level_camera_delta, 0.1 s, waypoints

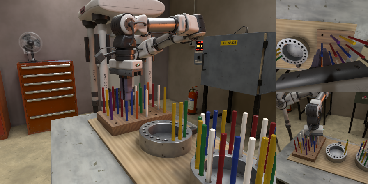R -42 156 597, 0 100 1, -71 -1 70, 7. Base. Camera 289, 0 23 97, 100 2 0

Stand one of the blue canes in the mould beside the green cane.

R500486500500500500493 B501500500
